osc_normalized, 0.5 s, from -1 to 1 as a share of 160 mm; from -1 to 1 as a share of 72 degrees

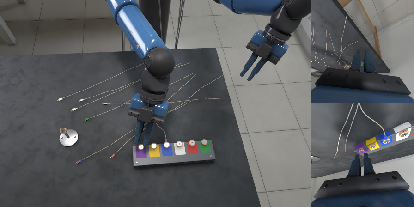R 691 -4 62, 63 -15 -77, 24 97 1, 14. L 476 306 114, 34 -26 -91, 59 81 -1, 14. Camera 916 14 691, -48 2 -88, -5 100 5

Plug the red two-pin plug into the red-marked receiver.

[0.153, -0.396, -0.099, -0.002, 0.000, -0.287, 0.71, 0.000, 0.000, 0.000, 0.000, 0.000, 0.000, 0.70]
